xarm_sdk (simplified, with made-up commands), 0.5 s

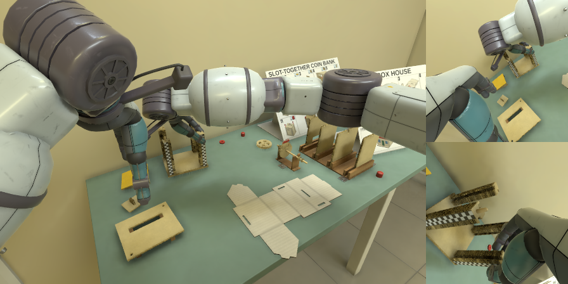R 890 69 131, -2 -62 -79, 100 -3 0, 31, tips 22 33 153, 30 83 155, 6 84 154. L 590 277 262, 0 0 -100, -100 0 0, 119, tips 22 14 152, 30 -130 154, 6 -130 154. Base. Camera 209 265 517, 81 -30 -51, -37 -93 -6
right.set_servo_cartesian([889.6, 68.5, 131.3, 180.0, 38.2, 88.3])
right.set_gripper_position(219)
right.move_thumb(21.7, 32.5, 153.3)
right.move_index(29.6, 83.2, 154.6)
right.move_middle(5.9, 83.9, 154.3)
left.set_servo_cartesian([590.2, 276.9, 262.0, 180.0, 0.0, -90.0])
left.set_gripper_position(850)
left.move_thumb(21.5, 13.7, 151.9)
left.move_index(29.9, -129.6, 153.6)
left.move_middle(5.8, -130.1, 154.5)
base.move(0.0, 0.0, 0.0)

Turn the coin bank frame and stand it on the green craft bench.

right.set_servo_cartesian([889.6, 68.5, 131.3, 180.0, 38.2, 88.2])
right.set_gripper_position(46)
right.move_thumb(20.8, 35.8, 153.4)
right.move_index(29.6, 77.8, 154.8)
right.move_middle(6.0, 74.2, 154.4)
base.move(0.2, 0.2, 0.0)
